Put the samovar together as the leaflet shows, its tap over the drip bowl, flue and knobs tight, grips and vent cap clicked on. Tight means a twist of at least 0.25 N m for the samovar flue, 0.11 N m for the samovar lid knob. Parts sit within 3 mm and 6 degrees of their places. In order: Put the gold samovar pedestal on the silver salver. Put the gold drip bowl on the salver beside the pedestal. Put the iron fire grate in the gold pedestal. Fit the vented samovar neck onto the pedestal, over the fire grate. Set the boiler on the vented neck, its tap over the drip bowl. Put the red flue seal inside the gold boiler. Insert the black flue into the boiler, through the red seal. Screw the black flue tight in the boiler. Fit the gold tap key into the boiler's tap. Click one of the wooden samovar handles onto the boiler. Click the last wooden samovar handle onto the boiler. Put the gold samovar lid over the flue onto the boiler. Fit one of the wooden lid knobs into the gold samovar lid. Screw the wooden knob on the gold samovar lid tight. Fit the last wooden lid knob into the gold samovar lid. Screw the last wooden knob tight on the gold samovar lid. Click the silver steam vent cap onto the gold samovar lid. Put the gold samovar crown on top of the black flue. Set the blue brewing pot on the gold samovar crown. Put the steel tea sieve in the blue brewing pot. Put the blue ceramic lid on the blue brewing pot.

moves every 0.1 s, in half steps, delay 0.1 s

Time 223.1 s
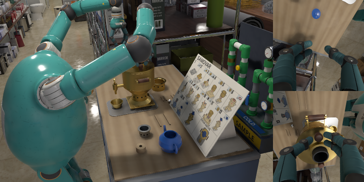C527 R500611540487599495411486456025t500478645i512520646m488521647e499571472 L469610623500600500414501448030t500524646i512477647m488477646e397566639

R497510505500392500500e495500523
R498506502500432500500
R500504500
hold
R500500500500500500500
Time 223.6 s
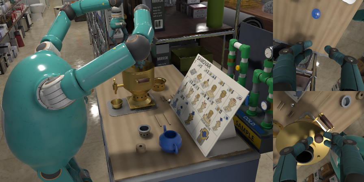C527 R500613540492599488453486413025t500478645i512520646m488521647e499572475 L469610623500600500414500448030t500524646i512477647m488477646e397566639

hold
Rt500503500i500496500m500496500
R500498500500496500500t500504500i500495500m500495500
R500500500500492500500m500495500
R500500500500492500500t500504500i500495500m500495500
R500500500500492498500t500501500i500495500m500495500
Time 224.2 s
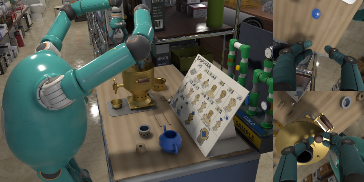C527 R500613540492599488457486411017t500482645i512516647m488516647e498572476 L469610623500600500414501448030t500524646i512477647m488477646e397566639

R500500500500498498500t500499500i500495500m500500499
R500500500500506500500t500503499i500498499m500497499
R500502500500510500500t500510496i500494497m500493497
R500502500500516500500t500513496i500493497m500491497
R502500498500550500500t500511496
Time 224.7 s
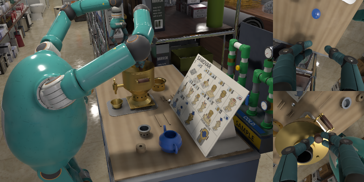C527 R500613540493599488454486412014t500483645i512513646m488515646e499572475 L469610623500600500414501448030t500524646i512477647m488477646e397566639

R502500498500588500500e499488480
R503500495500604500500i500493497m500491497
R501500496500608500500e498484468
R501500496500608500500t500511496
R501500496502608500500t500512495i500491496m500489496e493480463
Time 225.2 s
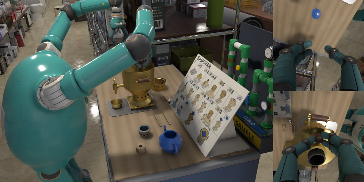C527 R500613540487599498404487477013t500483645i512513646m488515646e498568468 L469610623501600500414501448030t500524646i512477647m488477646e397567639

R501498494502608500500t500511496i500492497m500491497
R499498494500608500500t500512495i500491496m500489496e487474465
R499500494500608500500t500514494i500490496m500488495
R499498496500608500500i500489496m500487495e482470474
R497498496500608500500
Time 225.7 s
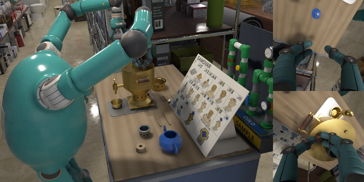C527 R500613539492599510429487570013t500484645i512513646m488515646e495562460 L469610623500600500414500448030t500524646i512477647m488477646e397566639

R497500496500608500500e478466485
R497500496500608500500
R498498498500608500500e474464500
R500498498500608500500
R498498498500608498500e468460517
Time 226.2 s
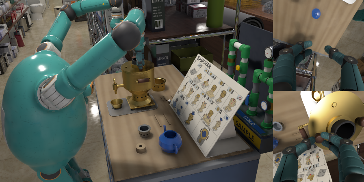C527 R499613540504599513522487597013t500484644i512513646m488515647e488552459 L469610623501600500414501448030t500524646i512477647m488477646e397566639

R500500498500608498500
R500500500500608500500e469464527
R502500500500608500500
R502498500500608498500e465468537 Le500498500
R504500499500608498500
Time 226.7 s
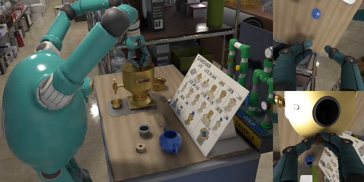C527 R498613540513599503594487532013t500484645i512513646m488514646e479543467 L469610623500600500414501448030t500524646i512477647m488477646e397566639

R504498499500608498500
R504500499500608500500e487494534
R504500499500600500500e504508526
R504500497498562498500
R504500497498524498500
